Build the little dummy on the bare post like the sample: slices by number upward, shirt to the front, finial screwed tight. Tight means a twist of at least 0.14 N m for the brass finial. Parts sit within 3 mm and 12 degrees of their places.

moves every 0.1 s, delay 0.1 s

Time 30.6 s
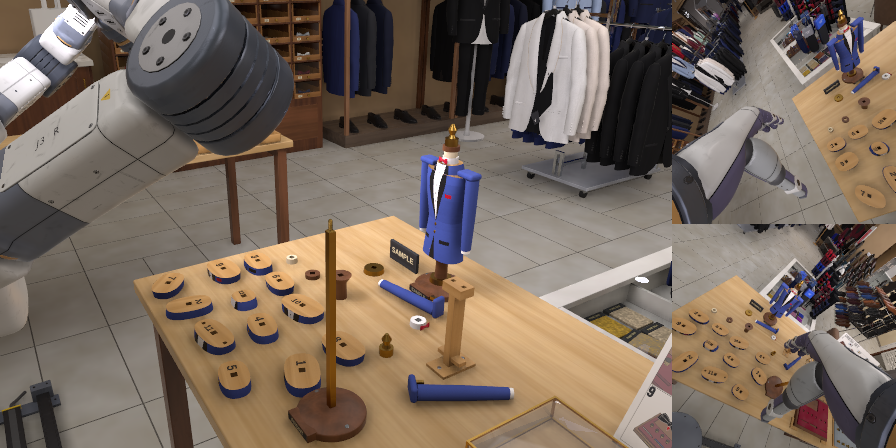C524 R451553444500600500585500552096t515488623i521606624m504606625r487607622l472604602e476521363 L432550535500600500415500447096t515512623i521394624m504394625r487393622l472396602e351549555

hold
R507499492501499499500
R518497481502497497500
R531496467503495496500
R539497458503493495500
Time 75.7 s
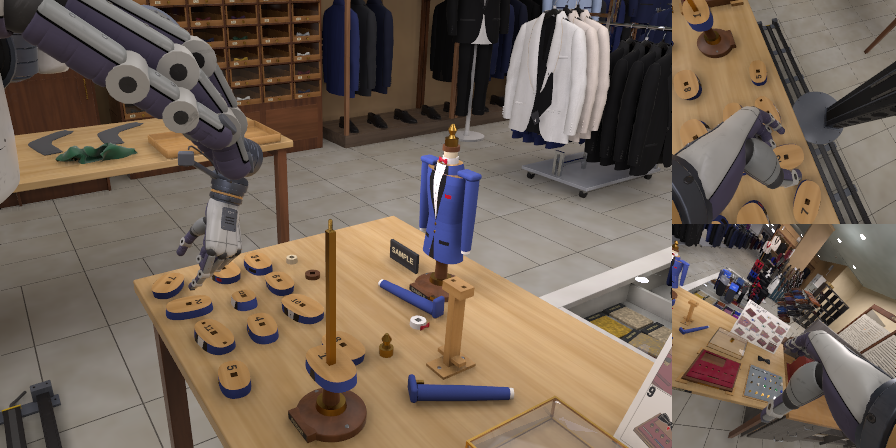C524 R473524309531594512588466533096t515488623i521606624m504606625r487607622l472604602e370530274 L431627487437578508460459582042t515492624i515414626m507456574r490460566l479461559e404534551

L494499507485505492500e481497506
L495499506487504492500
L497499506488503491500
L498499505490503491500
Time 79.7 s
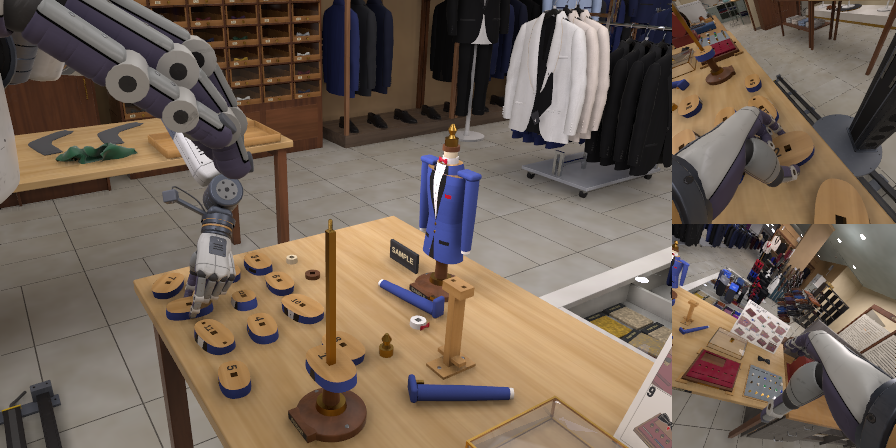C524 R473524309531594512588466533096t515488623i521606624m504606625r487607622l472604602e370530274 L430649491461591485463500593032t515486624i515421625m507456566r490460559l479460553e401543551

L508468491500493500500m500500497r500499498l500499499
L516461483500487500500
L522459476500482500500
L526459473500480500500m500499499r499499499l500499499
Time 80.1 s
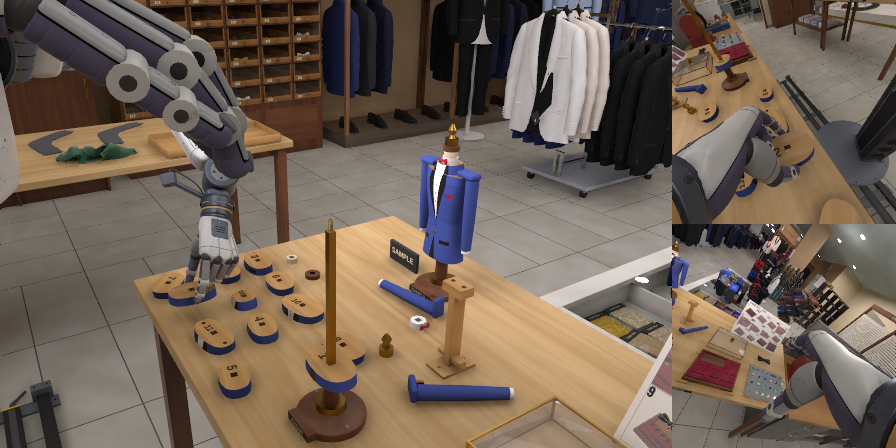C524 R473524309532594512588466533096t515488623i521606624m504606625r487607622l472604602e370530274 L435636485464591479450500587032t515486624i515421625m507456563r491459557l479459552e396537553

L527461472499479500500e495486503
L528461471499478500500e499486502
L527461471499478501500r500498499e502490500
L525463473500479501500e502493500
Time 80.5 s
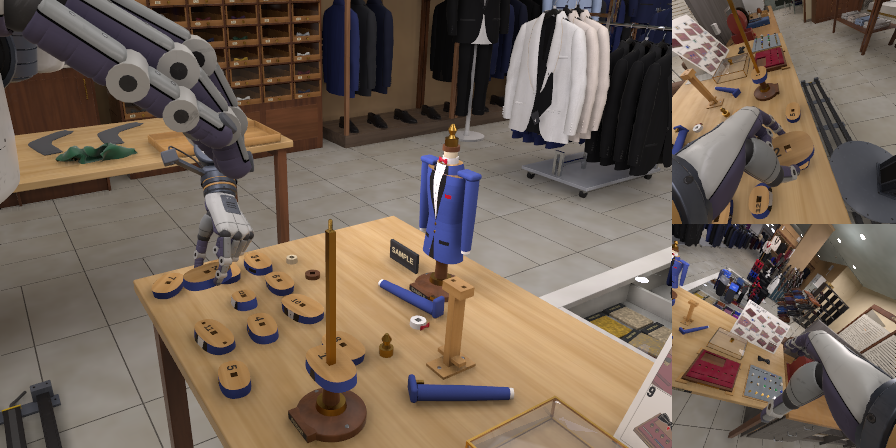C524 R473524309531594512588466533096t515488623i521606624m504606625r487607622l472604602e370530274 L446621474471591470428500569032t515486624i515421625m507455563r490458556l478458551e395533554

L523465474500480500500
L523466475500481500500
L523467475499482500500e509501497
L524466474499481500500e512506496
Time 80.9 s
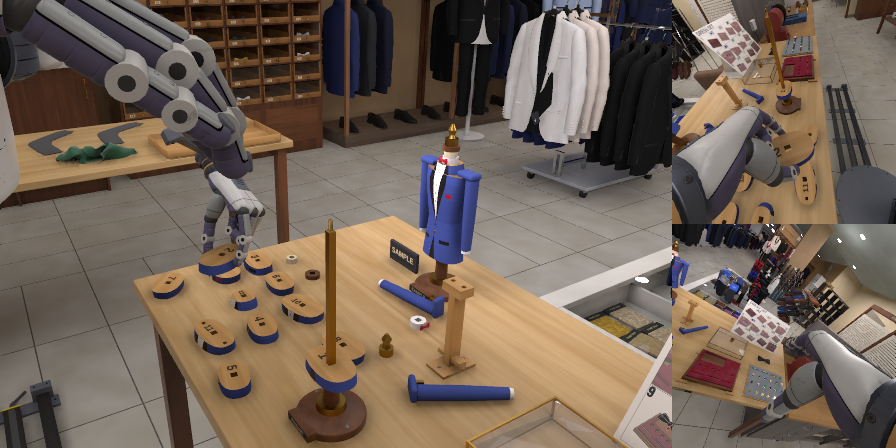C524 R473524309531594512588466533096t515488623i521606624m504606625r487607622l472604602e370530274 L455607464479591464413500550032t515486624i515421625m507455563r490457556l478458551e398531554

L525463472500479500500
L527460471500477500500
L528460471500477500500
L528460470499477500500
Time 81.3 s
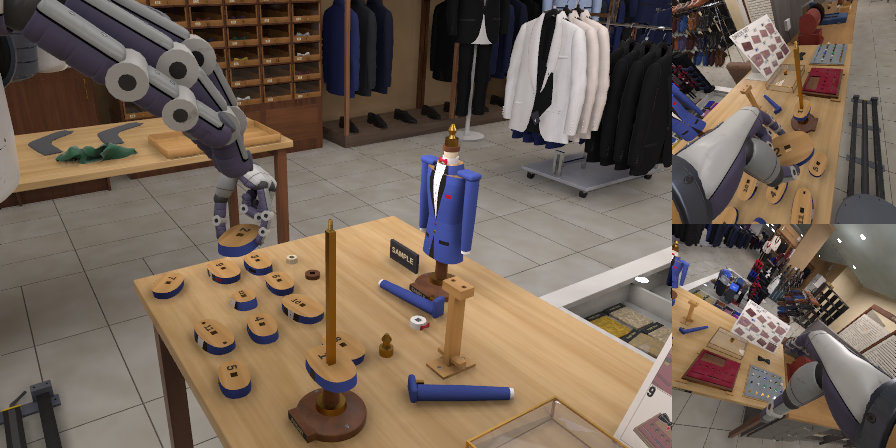C524 R473524309531594512588466533096t515488623i521606624m504606625r487607622l472604602e370530274 L465593454490591459403500524032t515486624i515421625m507455563r490457556l478458551e407532550

L528461470499478500500
L528460470500478500500e550492474
L527461470500478500500e553487466
L527460469500478500500
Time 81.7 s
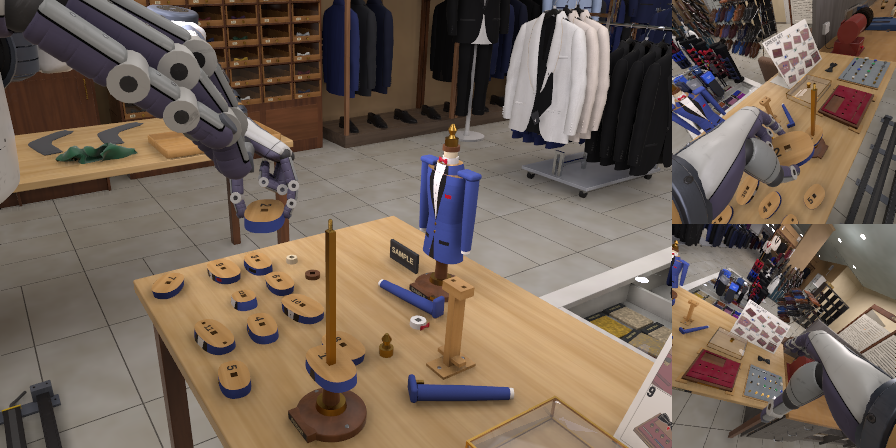C524 R473524309531594512588466533096t515488623i521606624m504606625r487607622l472604602e370530274 L476578442502591458400500495032t515486624i515421625m507455563r490457556l478458551e425530541

L527462469500478500500
L528467468500478500500
L529475466500478500500
L530487466500480500500e540488444
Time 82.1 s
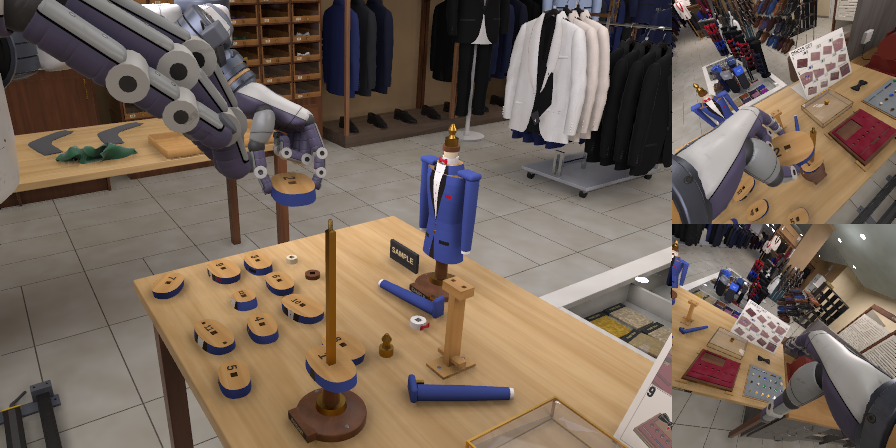C524 R473524309531594512588466533096t515488623i521606624m504606625r487607622l472604602e370530274 L488565430514590460406500466032t515486624i515421625m507455563r490457556l478458551e444524523

L529498467500482500500
L522510476501487500500
L513517486500492500500
L505515495
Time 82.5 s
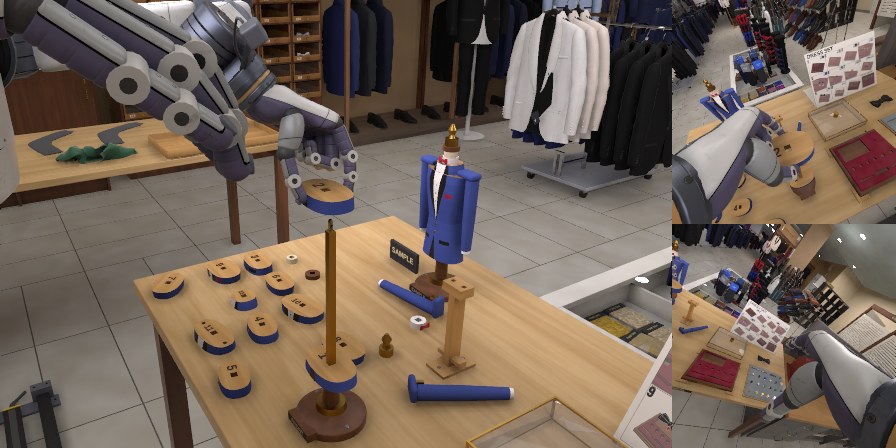C524 R474524308531594512588466533096t515488623i521606624m504606625r487607622l472604602e370530274 L497567420521591464414500449032t515486624i515421625m507455563r490457556l478458551e453524507

L501508500
hold
hold
hold
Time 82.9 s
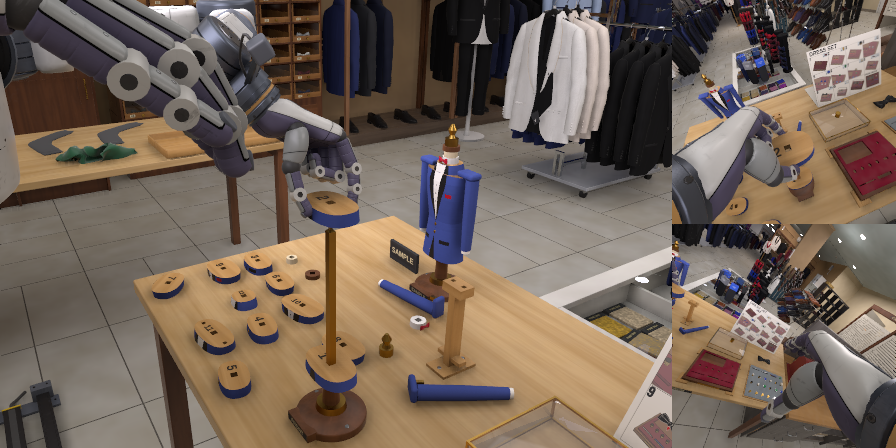C524 R473524309531594512588466533096t515488623i521606624m504606625r487607622l472604602e370530274 L497569420522591463414500449032t515486624i515421625m507455563r490457556l478458551e454526507

hold
L500501500
L499503501500501499500
L499508501t500479496
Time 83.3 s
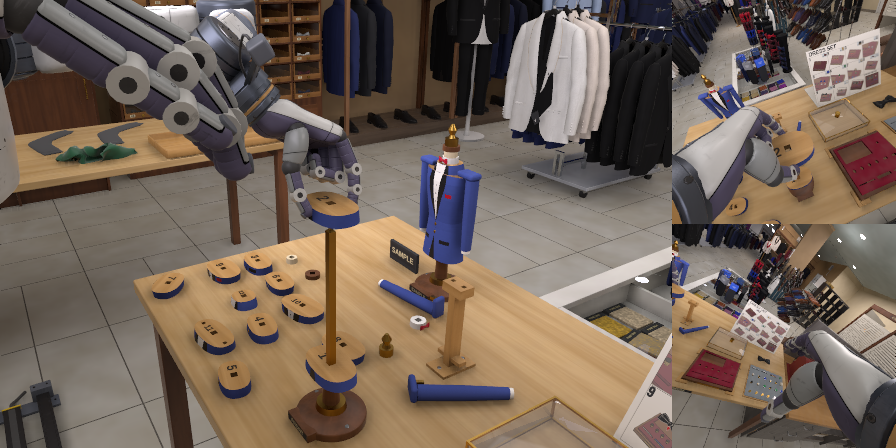C524 R473524308531594512588466533096t515488623i521606624m504606625r487607622l472604602e370530274 L497569420522591463414500449032t515486624i515421625m507455563r490457556l478458551e454526507

L499512500
L500516500
L500520500e500507500
L501530500
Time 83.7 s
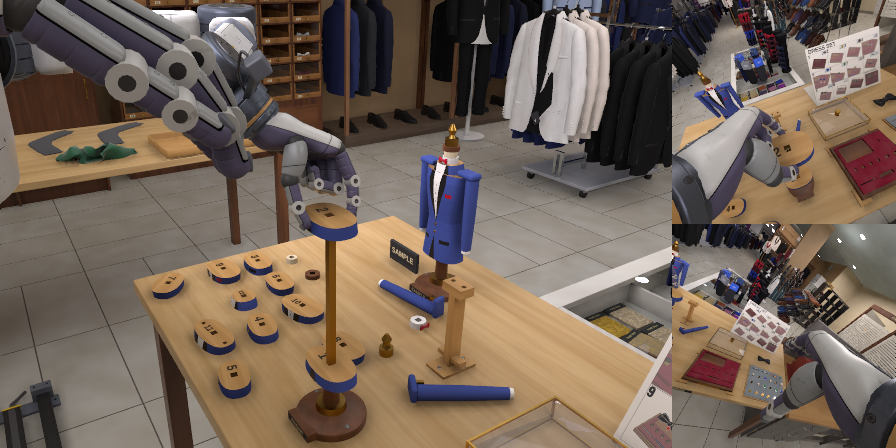C524 R473524308531594512588466533096t515488623i521606624m504606625r487607622l472604602e370530274 L497575420522590463414500449032t514485624i515421625m507455563r490457556l478458551e454529507

L500541500
L500553500e499529497
L500558501e498530496
L500561500e498530494
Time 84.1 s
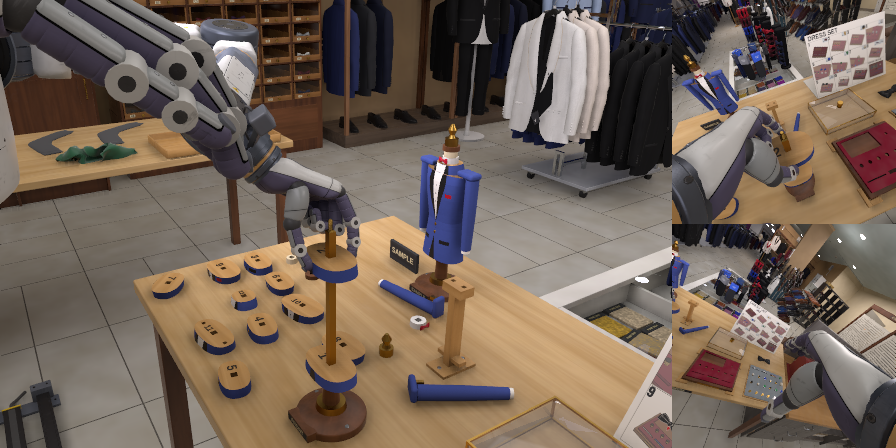C524 R473524309531594512588466533096t515488623i521606624m504606625r487607622l472604602e370530274 L497593420522590463414500449032t513486624i515421625m507455563r490457556l478458551e453538506

L500562500e497532493
L500561500e496533492
L500556501e495531492
L499545501e495525493
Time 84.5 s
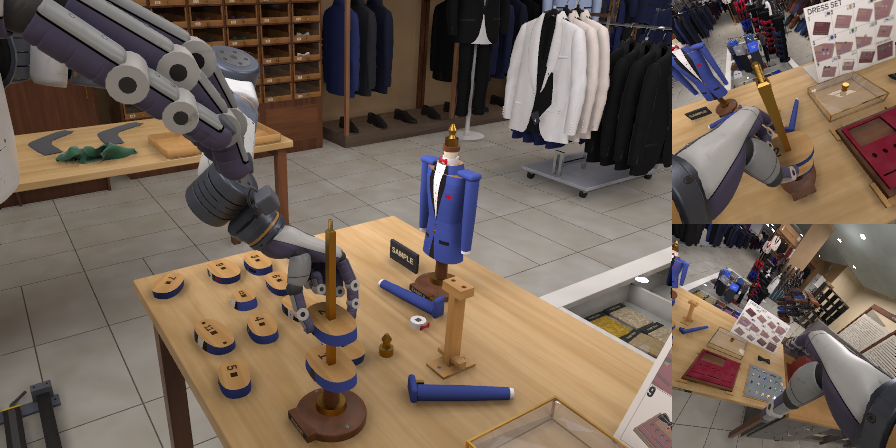C524 R473524308531594512588466533096t515488623i521606624m504606625r487607622l472604602e370530274 L497614420522591463414500450032t513486624i515421625m507455563r490457556l478458551e452547504

L499532501t503479496e496518494
L500517500
L500509500t502484498i502516498
L500503500t500495500i501506500
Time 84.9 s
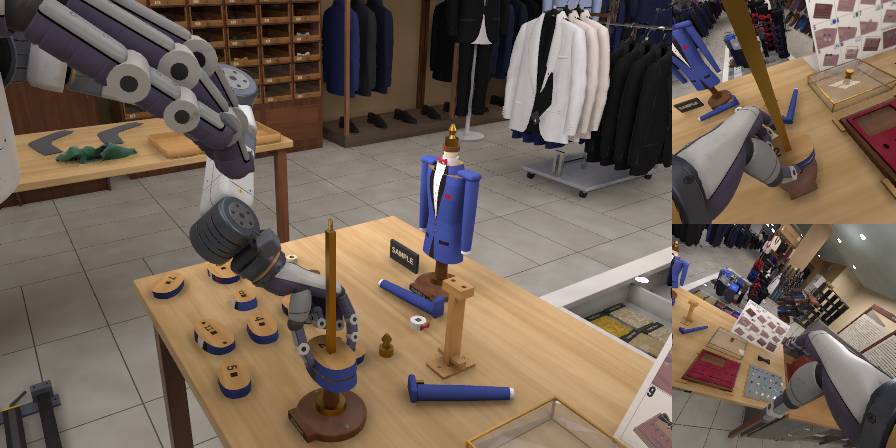C524 R473524309531594512588466533096t515488623i521606624m504606625r487607622l472604602e370530274 L497625420522590463414501450032t514486624i515421625m507455563r490457556l478458551e451555502

Lt499501500i500499500
L500501500t499503500i500497500
Lt499505500i500495500
Lt500506500i500494500m500501505r500502504l500502504
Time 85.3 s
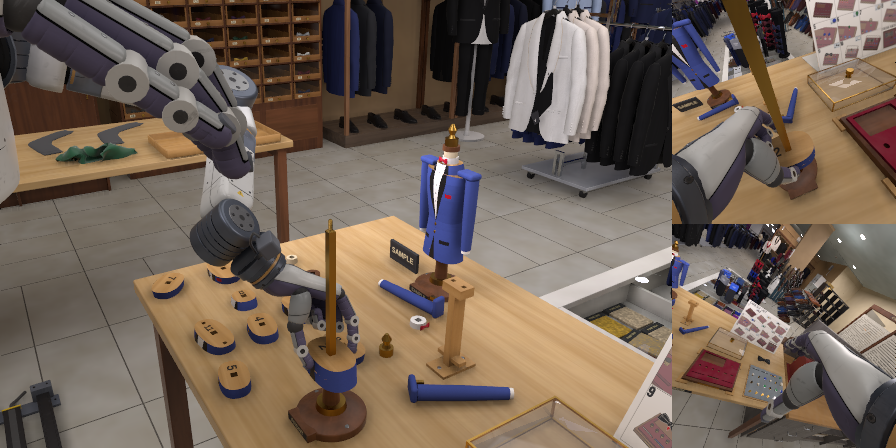C524 R473524309531594512588466533096t515488623i521606624m504606625r487607622l472604602e370530274 L497626420522590463414500449038t514489624i515418626m507455563r490457556l478458551e451556502

Lt501504500i500496500m500501506l500501503
Lt501501500i500499500m500500506r500502507l501502506
L498495504m500500506l500500503
L493486512m500500505r500500504l500500503
